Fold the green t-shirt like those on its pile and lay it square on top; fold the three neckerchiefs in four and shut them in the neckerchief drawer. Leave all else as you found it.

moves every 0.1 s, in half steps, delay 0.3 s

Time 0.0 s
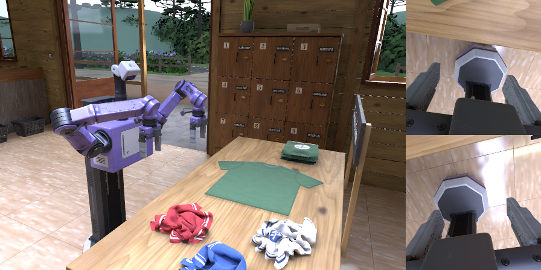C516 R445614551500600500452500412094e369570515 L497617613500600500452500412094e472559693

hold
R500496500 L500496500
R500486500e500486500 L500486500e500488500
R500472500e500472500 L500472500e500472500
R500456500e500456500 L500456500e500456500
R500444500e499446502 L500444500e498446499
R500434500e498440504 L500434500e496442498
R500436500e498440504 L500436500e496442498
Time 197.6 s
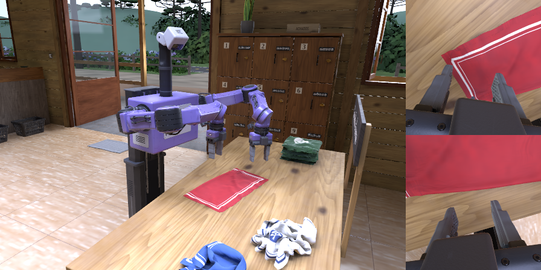C516 R519620563501600500440500420051e472559493 L569623559500600500403500478060e569557642

R463500428500508500497e435502446
R446498398500512500500e405506428
R437498388500512500500e392510428
R436498385499512502500e383512433 L498498499
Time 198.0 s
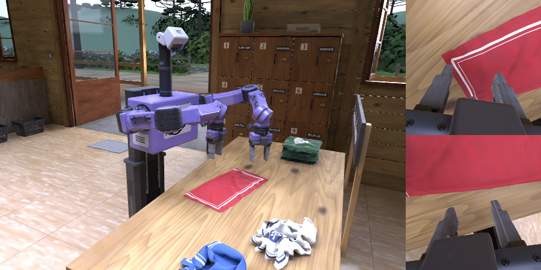C516 R518620560500600500439500421051e468559489 L569623559500600500403500478060e569557642

R438498386499512502500e375514441
R439498388499512502500e371516450
R438498386499514502496e370516462
R436498385499514502500e366518471
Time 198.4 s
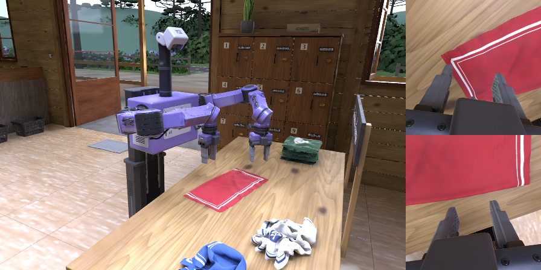C516 R509620545501600500434501425048e455560480 L569623558500600500403500478060e569557642

R436498385499514502500e365520482
R438498386499512502500e370526491
R438498386497512501500e372528501
R438498386497512501500
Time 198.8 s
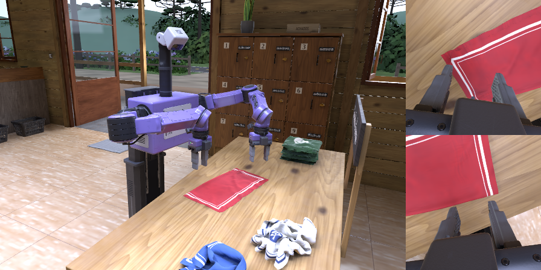C516 R499620527500600501429501430044e434563473 L569623559500600500403500478060e569557642

R437498383497514501497
R439498384499514502500
R436500385500516500500
R424508397499524497500
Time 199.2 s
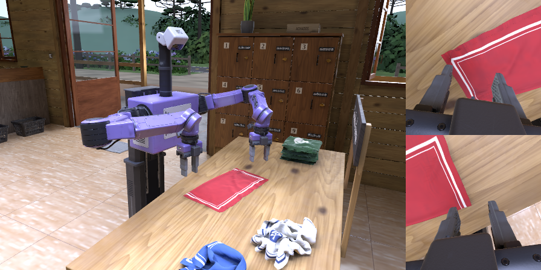C516 R489619509500600500424501434044e413567473 L569623559500600500403500478060e569557642

R410516408498534495497
R402522417498542495500
R397524422498544495500
R396526424498546495500
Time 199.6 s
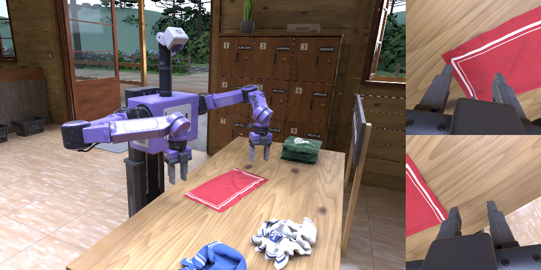C516 R477620489501600500418501443038e390573480 L569623559500600500403500478060e569557642

R395528423498546495496e407530583
R395528423498548495500e415524584
R396528426497546492500
R403534449497542488500 L500500500
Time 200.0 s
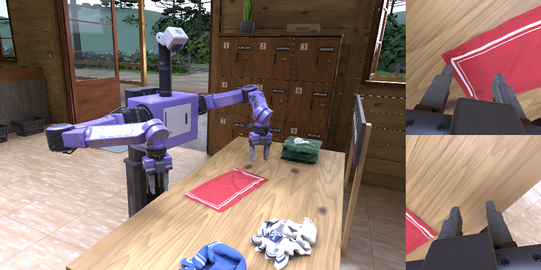C516 R462623478505600499408504462038e377577489 L569623559500600500403500478060e569557642

R410540476496536480500
R415544498496532474500
R417546508495530472500
R418546511495530472500
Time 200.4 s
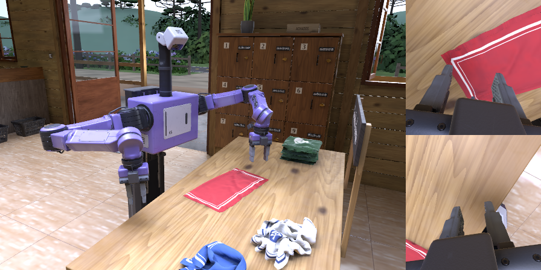C516 R444629466510599496401510489034e362583508 L569623559500600500403500478060e569557642

R422548511495530472500e473544644
R432542508496526476500e478500620
R442534506497522479500e476420586
R448528507499518482500e479336545 Le500500500
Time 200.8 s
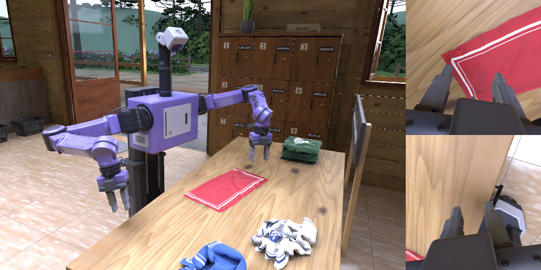C516 R430636467524597491403525506034e354592531 L569623559500600500403500478060e569557642

R451526506499518484500e499278511
R454526505497518483500e528264482
R453526502495518482500e552286464
R454532503494520480500e550350463
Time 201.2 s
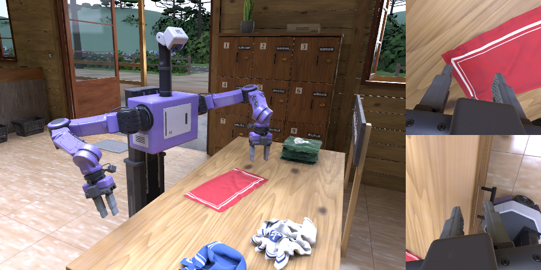C516 R421642469535593486409537517034e351572542 L569623559500600500403500478060e569557642

R472548518492518474500e525438485
R496566538490516469500e494514508
R515578553489512462500e473560525
R524582562490510460500e468580531
